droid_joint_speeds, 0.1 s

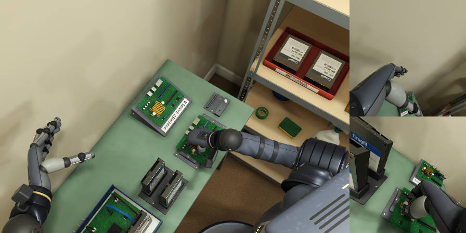R joints -20 26 -3 123 13 -62 25, 399 -271 55, 3 8 -100, 99 -10 2, 0, tips 19 36 124, 16 57 126, 6 45 63, -10 43 56, -22 42 51. L joints 67 30 -38 92 -89 56 -121, 592 9 541, -22 -92 -31, -97 24 0, 96, tips 15 12 123, 21 -106 124, 4 -106 125, -13 -107 122, -28 -104 102. Torso joints 802. Camera 251 147 1251, 21 -38 -90, -88 -48 0

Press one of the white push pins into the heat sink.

[0.00, 0.00, 0.00, 0.00, 0.00, 0.00, 0.00, 0.99, 0.000, 0.000, 0.000, 0.000, 0.000, 0.000, 0.000, 0.000, 0.000, 0.000, 0.000, 0.000, 0.000, 0.000, 0.000, 0.00, 0.00, 0.00, 0.00, 0.00, 0.00, 0.00, 0.00, 0.000, 0.000, 0.000, 0.000, 0.000, 0.000, 0.000, 0.000, 0.000, 0.000, 0.000, 0.000, 0.000, 0.000, 0.000, 0.000]
